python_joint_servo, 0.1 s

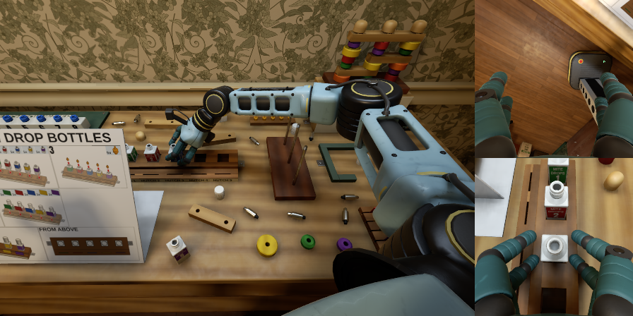R joints 86 45 -98 85 108 -43 58, 595 -109 57, 30 57 -77, 89 -46 0, 42, tips 19 -29 131, 19 29 131, -19 29 131, -19 -29 131. L joints 31 116 -13 119 -61 95 -70, 328 403 241, 0 0 -100, 0 -100 0, 112, tips 19 66 131, 19 -66 131, -19 -66 131, -19 66 131. Torso joints 679. Base. Head -30 48. Camera 121 -39 518, 58 -34 -74, -51 -86 0
right.servo_j([1.496, 0.778, -1.710, 1.486, 1.882, -0.745, 1.011])
right.gripper.move(0.042)
right.move_thumb(0.019, -0.029, 0.131)
right.move_index(0.019, 0.029, 0.131)
right.move_middle(-0.019, 0.029, 0.131)
right.move_ring(-0.019, -0.029, 0.131)
left.servo_j([0.537, 2.026, -0.233, 2.078, -1.060, 1.666, -1.214])
left.gripper.move(0.112)
left.move_thumb(0.019, 0.066, 0.131)
left.move_index(0.019, -0.066, 0.131)
left.move_middle(-0.019, -0.066, 0.131)
left.move_ring(-0.019, 0.066, 0.131)
torso.move(0.679)
base.move(0.000, 0.000, 0.000)
head.move(-0.531, 0.830)

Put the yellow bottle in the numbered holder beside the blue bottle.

right.servo_j([1.564, 0.803, -1.699, 1.525, 1.866, -0.792, 1.096])
right.gripper.move(0.045)
right.move_thumb(0.019, -0.031, 0.131)
right.move_index(0.019, 0.031, 0.131)
right.move_middle(-0.019, 0.031, 0.131)
right.move_ring(-0.019, -0.031, 0.131)
left.servo_j([0.539, 2.027, -0.235, 2.079, -1.060, 1.665, -1.214])
